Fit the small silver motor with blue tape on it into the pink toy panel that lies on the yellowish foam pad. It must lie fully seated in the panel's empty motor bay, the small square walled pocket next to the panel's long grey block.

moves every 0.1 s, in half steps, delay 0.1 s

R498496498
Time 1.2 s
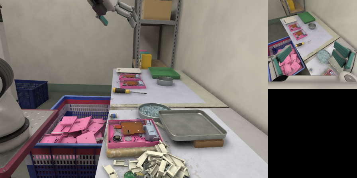C520 R486495425542557570587496451120e380440352

R498508496500500502500
R495526494501500508497
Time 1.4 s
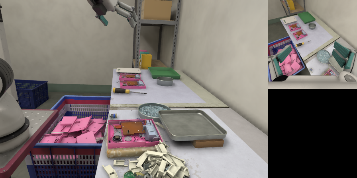C520 R486496425542557570587497451120e380440352

R491550491499502514500
R488572485500502520484
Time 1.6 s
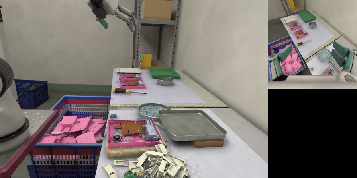C520 R485499424540559570587500450117e381439352

R488588481499502524500
R486604481495502529471
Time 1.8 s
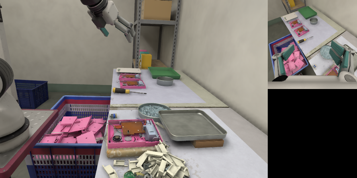C520 R484511422534563570586509450101e387438354

R486610479489504533500
R486616479484508538462
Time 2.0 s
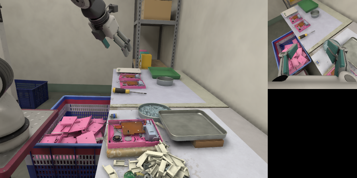C520 R483524420527570567583518448078e394438357

R486614481472510539500
R486614481460514540468
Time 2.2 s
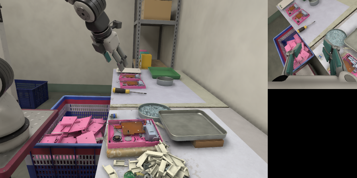C520 R481537418518579559578525443053e403437361

R488612481450518537500
R490602485445518532500
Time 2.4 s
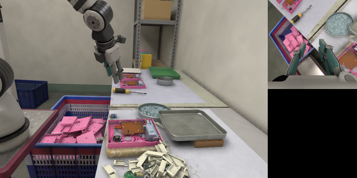C520 R481547416510588547572526436036e408438363

R493586489446518522500
R495568490453516513500
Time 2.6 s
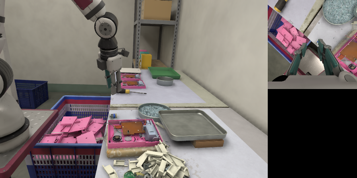C520 R480558415503596527565519427036e418440369

R497548494462514506500
R497534494472510503500e520518560
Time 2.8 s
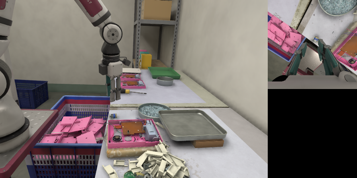C520 R480566414500599511560508421036e425442376

R496518496484506500500e503512550
R498504498494502499500e497506524
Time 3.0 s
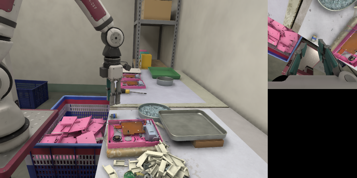C520 R480569414500600501558501418036e427444382

Re499502506
hold
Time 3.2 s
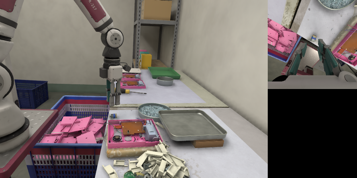C520 R480569414500600500557500418036e427445385

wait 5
R498494498
hold
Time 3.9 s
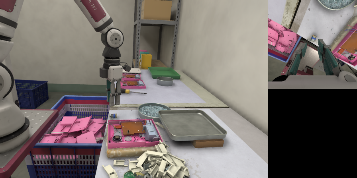C520 R480569414500600500557500418036e427444385

R498494498
hold
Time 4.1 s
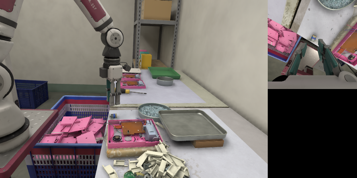C520 R480569414500600500557500418036e426444385

R498496498
hold
R498500498500508500500e499504510
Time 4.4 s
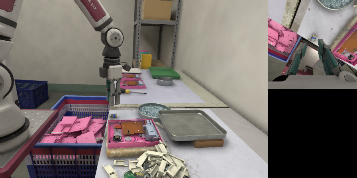C520 R480569413500600500557500418036e426444385

R502506498500520500500e493508531
R504516498500532500500e490514555
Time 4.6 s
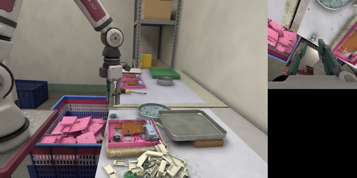C520 R480569413500600500555500417036e426445386

R504522498498544500500e486522576
R504528498498542500500e490528575
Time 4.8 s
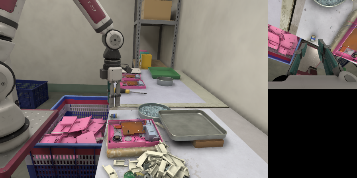C520 R480572413500600500541500409036e424447396

R504538498500532498500e501530564
R500542496500520498500e509528551
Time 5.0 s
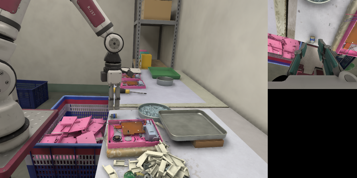C520 R481576413500600500527500404036e424451403

R498534496e512524539
R496526498e509520531
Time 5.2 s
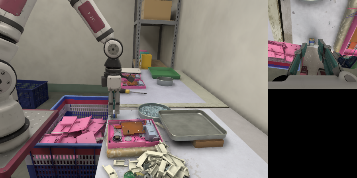C520 R481580413500600500522500402036e425452405

R496520496e504516524
R494510497
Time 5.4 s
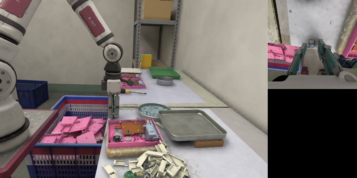C520 R481584413500600500522500402036e426455410

hold
hold
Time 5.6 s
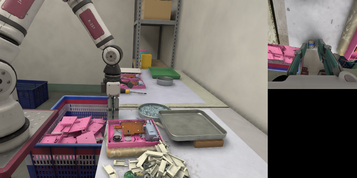C520 R480585413500600500522500402036e426455411

hold
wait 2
R498496502
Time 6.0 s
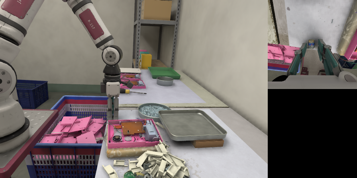C520 R480585413500600500522500402036e426455410

R498496504500500500477e495506513
R498496504
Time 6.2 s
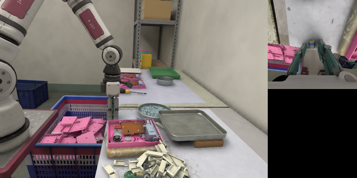C520 R480585414500600500522500402031e425456412

hold
R498498498
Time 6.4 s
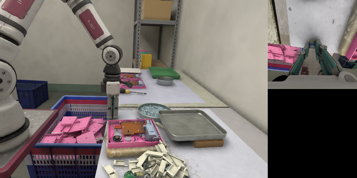C520 R480585414500600500522500402019e425456412

hold
Re492510519
R498498498500500500490e482520536
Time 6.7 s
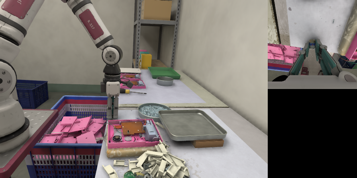C520 R480585414500600500522500402019e424457413

Re479526544
Re477530547
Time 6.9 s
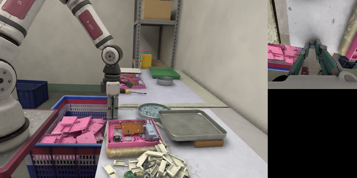C520 R480585414500600500522500402018e421459418

R500498498e477532549
Re477538551
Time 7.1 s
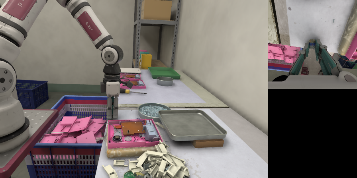C520 R480585414500600500522500402018e420460420

R500500498e477542551
Re477546551
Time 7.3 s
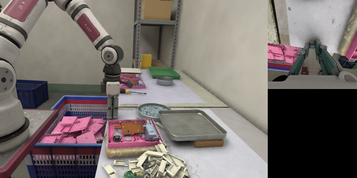C520 R480585414500600500522500402018e417464426

R500500496e477552553
R498494496e478544543
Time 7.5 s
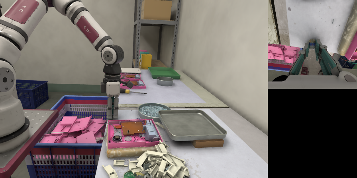C520 R480584414500600500522500402018e415469431

R498484498
R498468500
